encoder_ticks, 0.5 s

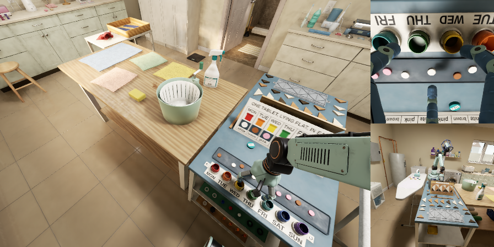R joints -21 15 122 -6 34 -32, 350 142 70, -1 0 -100, 54 84 0, 94, tips 0 -60 147, 47 27 147, -44 26 147. Torso joints 202. Base. Camera 38 256 665, 51 38 -77, 60 -80 0
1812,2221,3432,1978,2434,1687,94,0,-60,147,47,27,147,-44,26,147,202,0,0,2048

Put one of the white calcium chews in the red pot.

1792,2238,3388,1978,2462,1705,53,0,-42,144,26,15,133,-24,14,132,202,0,0,2048
